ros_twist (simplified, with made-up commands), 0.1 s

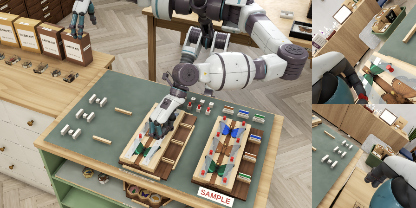R 541 -429 233, 0 0 -100, 100 0 0, 119, tips 21 -14 152, 30 130 154, 6 130 155. L 909 104 76, 14 13 -98, -93 35 -8, 0, tips 24 -44 133, 27 -69 135, 9 -55 79. Base. Camera 1681 393 988, -69 -28 -67, -38 93 0

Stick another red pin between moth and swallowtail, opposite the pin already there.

right_twist: {linear: {x: 0.000, y: 0.000, z: 0.000}, angular: {x: 0.00, y: 0.00, z: 0.00}}
right_gripper: {position: 0.119}
right_thumb: {thumb_x: 0.000, thumb_y: 0.000, thumb_z: 0.000}
right_index: {index_x: 0.000, index_y: 0.000, index_z: 0.000}
right_middle: {middle_x: 0.000, middle_y: 0.000, middle_z: 0.000}
left_twist: {linear: {x: 0.025, y: -0.014, z: -0.031}, angular: {x: 0.00, y: 0.00, z: 0.00}}
left_gripper: {position: 0.000}
left_thumb: {thumb_x: 0.000, thumb_y: 0.000, thumb_z: 0.000}
left_index: {index_x: 0.000, index_y: 0.000, index_z: 0.000}
left_middle: {middle_x: 0.000, middle_y: 0.000, middle_z: 0.000}
cmd_vel: {linear: {x: 0.000, y: 0.000}, angular: {z: 0.00}}
